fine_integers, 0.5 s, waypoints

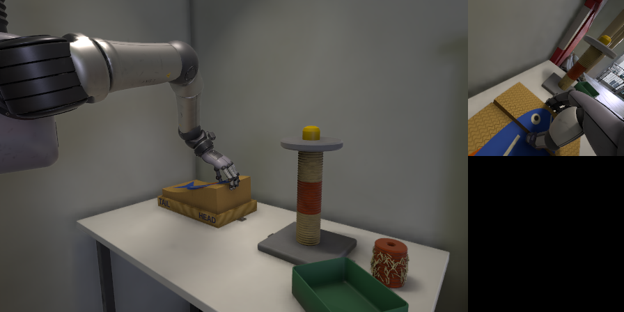R 586 -65 851, 29 -1 -96, -3 -100 1, 49, tips 13 10 105, 17 71 105, 3 71 105, -10 71 102. Base. Camera -92 -625 1090, 77 61 -17, 62 -79 -1
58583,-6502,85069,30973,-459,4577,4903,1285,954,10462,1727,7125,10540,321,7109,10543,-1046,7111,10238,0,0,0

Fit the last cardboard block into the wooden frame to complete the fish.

58654,-6286,84700,31591,-617,4617,5409,1314,677,10460,1737,7447,10540,350,7426,10555,-1059,7400,10245,-3,-20,1
